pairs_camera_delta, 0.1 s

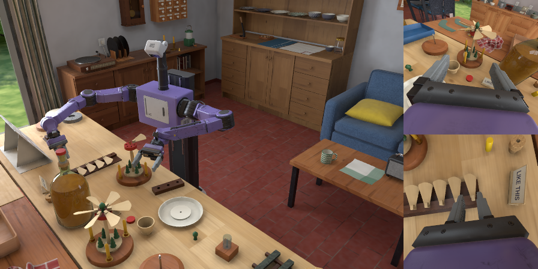R -769 131 1907, 42 91 -1, -72 33 -61, 29. L -269 147 1587, -34 67 -66, -94 -16 32, 94. Base. Camera 1852, -1 -88 -47

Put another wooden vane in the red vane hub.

R: position x=-7 y=+21 z=+17 rotation rx=+0.0 ry=+0.0 rz=+0.1 | L: position x=+0 y=+0 z=+0 | base forward=+0 left=+0 turn_left=+0.0
